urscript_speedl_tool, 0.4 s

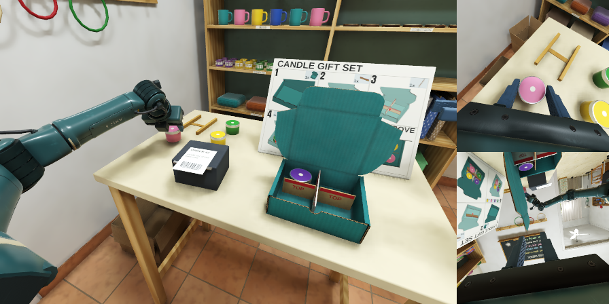R 370 132 343, -91 8 42, -42 2 -91, 30. L -193 317 660, 2 74 67, 100 1 -3, 53. Base. Head 25 32. Camera 372, 0 53 85, 100 0 0

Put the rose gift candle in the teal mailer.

speedl(in_tool([0.000, 0.000, 0.000, 0.00, 0.00, 0.00]), a=5) # right
rq_move(186) # right
speedl(in_tool([0.017, 0.114, -0.145, -0.08, 0.00, 0.07]), a=5) # left
rq_move(155) # left
set_base([0.000, 0.000, 0.000])
set_head([0.00, 0.00])
